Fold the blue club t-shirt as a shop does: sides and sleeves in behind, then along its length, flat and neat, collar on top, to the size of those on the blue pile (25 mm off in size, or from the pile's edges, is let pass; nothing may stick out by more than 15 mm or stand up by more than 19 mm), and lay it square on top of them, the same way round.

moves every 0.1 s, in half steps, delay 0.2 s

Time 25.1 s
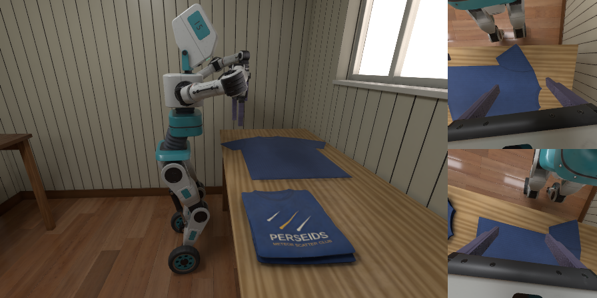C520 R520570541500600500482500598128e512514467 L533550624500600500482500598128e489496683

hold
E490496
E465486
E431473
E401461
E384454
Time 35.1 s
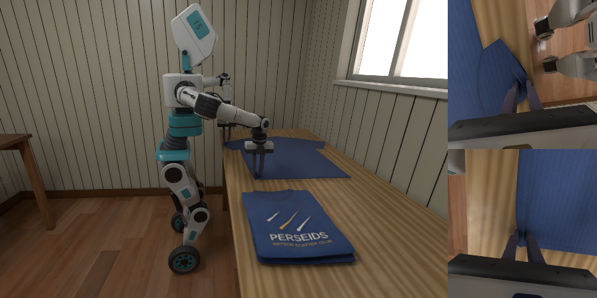C520 R543625492500600500600500506021e488533448 L507625611500600499400500495021e502522677

R508506499500500500496 L508506501500500500496
R508506499 L508506501
R506506500500500502493 L508506501500498498494
R506506500500500502493 L508506501502498498494
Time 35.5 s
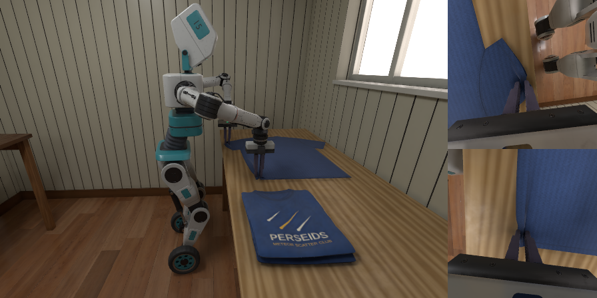C520 R544625492500600500600500506013e488533448 L508625611499600500400499495013e502522677

R506506500 L508506503
R510506499 L512506503500500500500
R510506499 L512506501
R506506500500500500490
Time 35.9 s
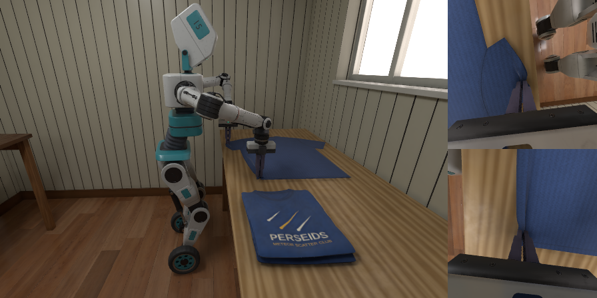C520 R546625492500600500600500506005e489533449 L509625612500600500400500494005e502522677

hold
hold
hold
hold
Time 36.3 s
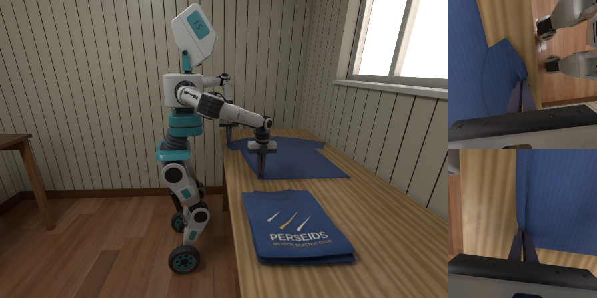C520 R547625492500600500600500506005e490533449 L510625612500600500400500494005e502522677

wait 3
R500506500500500500500 L504504502
R500504500 L504500502
R502502500 L506494502
R502498500 L508486501500500500495
R502494500 L508478499
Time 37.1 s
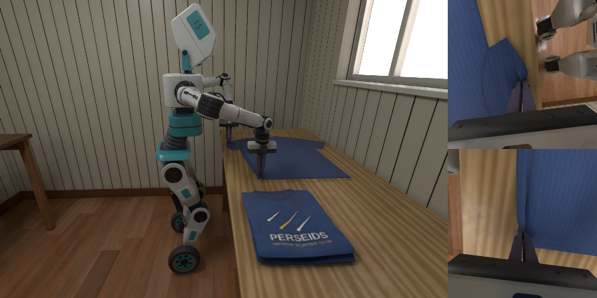C520 R547625492500600500600500506004e490533449 L510625612500600500400500494005e502522677

R502492500 L508474499
R504490500 L512472501
R504488500 L516468501
R504486500 L518464501
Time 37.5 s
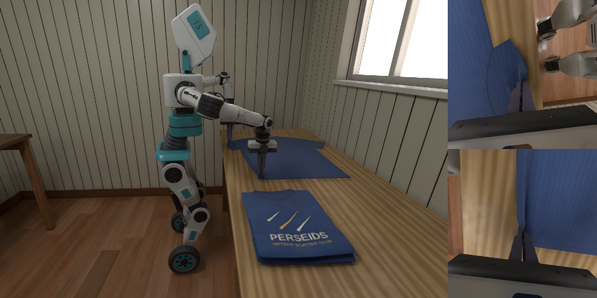C520 R547624492500600500600500506004e490533449 L512621612500600500400500494003e501519678

R506486500 L520464501
R508486501 L524462502e494472498
R508484501 L528460502e496474494
R510484499 L532460500
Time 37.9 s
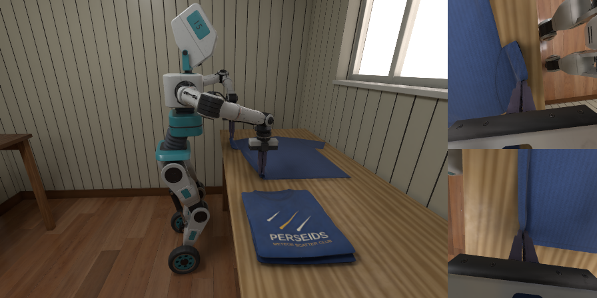C520 R548621492500600500600500506004e490532449 L516613612500600500400500494003e500515679

R510486499 L532460502
R512486501 L536462504
R512484501 L538462503
R514486501 L540466501
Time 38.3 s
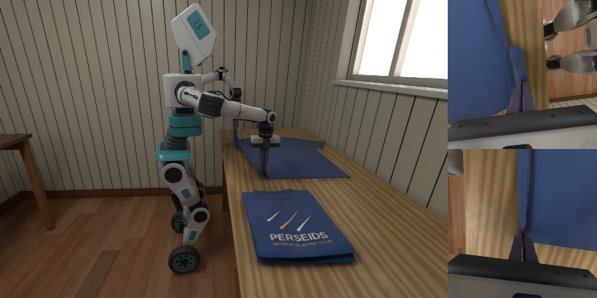C520 R550618492500600500600500506004e491532450 L522605612500600500400500494003e498510679

R514488501 L542466501
R514488501 L542470503
R514488501 L542472503
R516490501 L542476503
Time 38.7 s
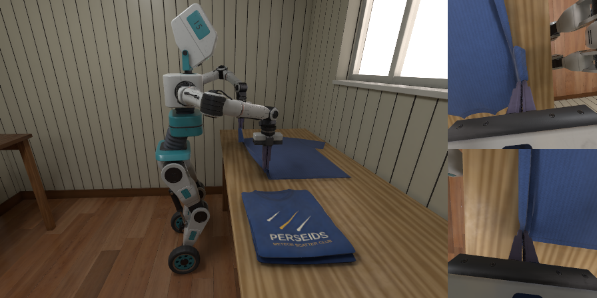C520 R553615492500600500600500506004e493531450 L531596613500600500400500494003e498508678

R516492501 L542478501
R516492501 L540482501
R514494499 L538484501
R514496501 L536488502
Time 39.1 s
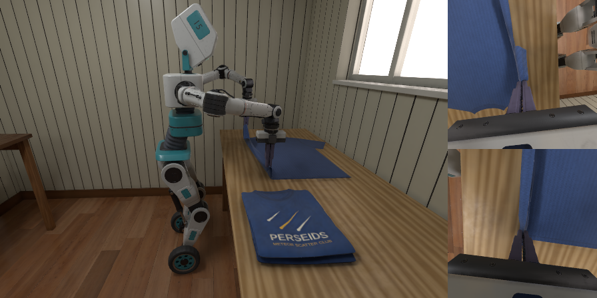C520 R556612492500600500600500506004e495531452 L539591614500600500400500494003e500508675

R514496501 L534490502
R512496501 L528492502
R510496499 L524494502
R508498499 L522496501
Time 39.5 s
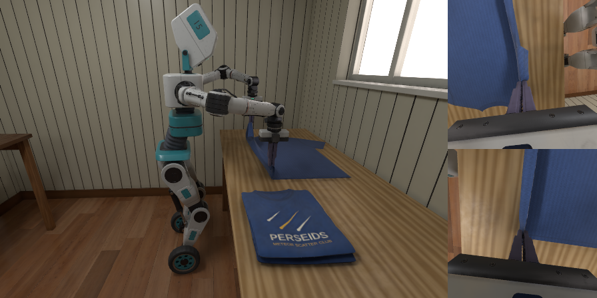C520 R560611493500600500600500506004e497531453 L549588614500600500400500494003e502508672

R506500500 L518498501
R506500500 L512498501
L506498502
L504500500
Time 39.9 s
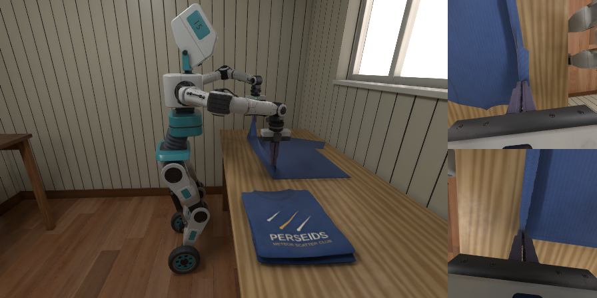C520 R561611493500600500600500506004e498531454 L553587614500600500400500494003e503509669

R500500500
L500500500
hold
hold
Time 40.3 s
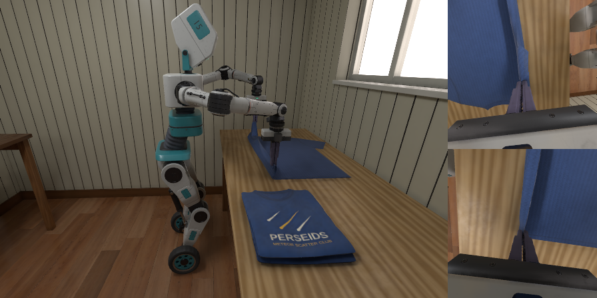C520 R562610493500600500600500506004e499531454 L554587614500600500400500494003e503509669

hold
R500500502 L498500502 B501500499
R498500504 L494500504 B502500497
R494500504500498500500 L490500505502498500500 B504500494
R492500505 L486500505 B506500490
R492500507500498500500 L481500507500498500500e491488513 B507500487
